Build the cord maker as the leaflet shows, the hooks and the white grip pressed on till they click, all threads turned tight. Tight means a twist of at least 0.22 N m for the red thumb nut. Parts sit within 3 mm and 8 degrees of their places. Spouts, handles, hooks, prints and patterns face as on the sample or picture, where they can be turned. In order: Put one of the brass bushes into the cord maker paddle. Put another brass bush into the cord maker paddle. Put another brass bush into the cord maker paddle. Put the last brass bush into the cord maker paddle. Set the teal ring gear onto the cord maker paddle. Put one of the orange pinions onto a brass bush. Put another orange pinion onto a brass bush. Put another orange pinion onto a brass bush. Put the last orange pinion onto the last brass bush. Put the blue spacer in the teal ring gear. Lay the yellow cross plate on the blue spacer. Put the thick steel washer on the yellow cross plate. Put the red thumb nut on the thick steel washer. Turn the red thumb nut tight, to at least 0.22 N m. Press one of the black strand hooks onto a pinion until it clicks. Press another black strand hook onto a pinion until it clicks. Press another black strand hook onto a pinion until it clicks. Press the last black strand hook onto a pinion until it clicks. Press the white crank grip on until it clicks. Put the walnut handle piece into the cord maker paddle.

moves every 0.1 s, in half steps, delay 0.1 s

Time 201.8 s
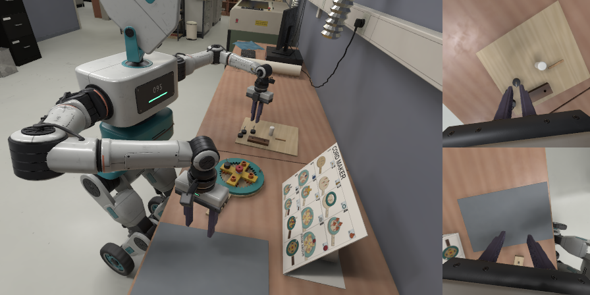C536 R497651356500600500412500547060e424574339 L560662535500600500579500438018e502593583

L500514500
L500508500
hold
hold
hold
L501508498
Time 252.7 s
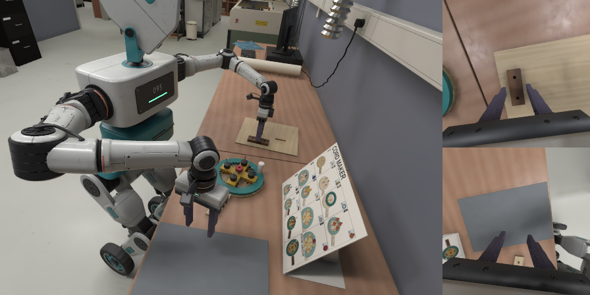C536 R497651356500600500412500547060e424575339 L565674514500600500531500595056e516595570

hold
L500500500
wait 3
L500506500e502494501
L502514501
L502520501
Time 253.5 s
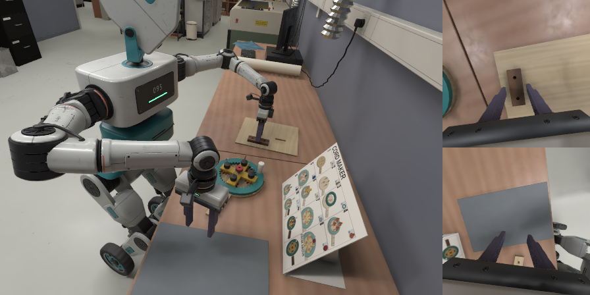C536 R497651356500600500412500547060e424575339 L565675514500600500531500595056e516594570

L500524500
L500518500
L500510500
L500504500
hold
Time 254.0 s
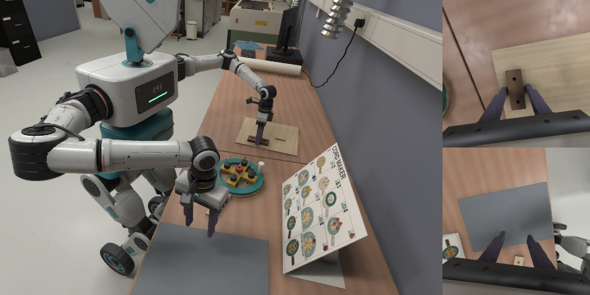C536 R497651356500600500412500547060e424574339 L565680514500600500531500595056e517595569

L500500500500500500460
L500500500500500500460
L500500500500500500460
L500500500500500500460
L500500500500500500490
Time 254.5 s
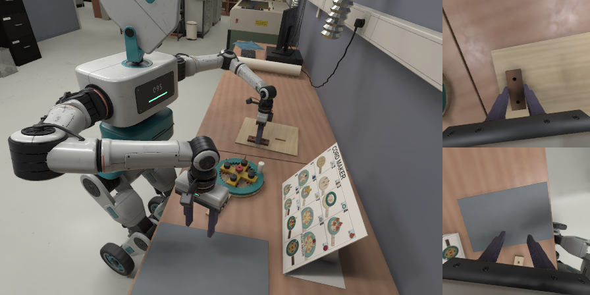C536 R497651356500600500412500547060e424574339 L565680514500600500531500595039e517595569

L500500500500500500490
L500500500500500500490
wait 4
L500490500
L500476500
L500452500500490500500
L499428496500480500500
L490416481500472500500
L481418462500466500500
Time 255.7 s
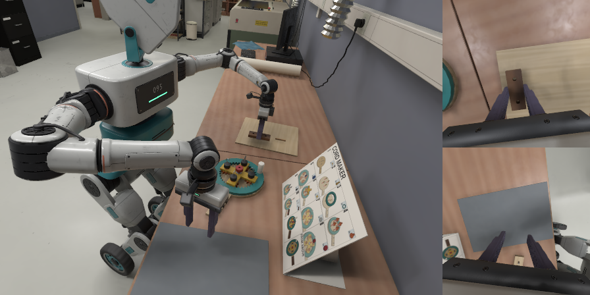C536 R497651356500600500412500547060e424574339 L565672514500600500526500597039e516593570

L469442436500464500500
L462466418499464502500e531482461
L456486406499466502500e538484448
L453496401500468500500e537484446
L452502401500468500500e539492436
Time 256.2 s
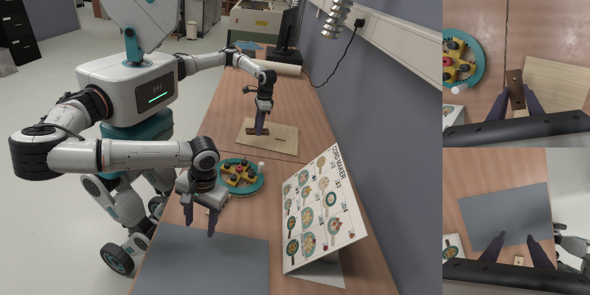C536 R497651356500600500412500547060e424574339 L556656496500600500492500600039e522589563

L452500401499468502500e536490433
L452500401498470501500e534490424
L453500401498470499500
L452500401498468499500
L452500401500468500500
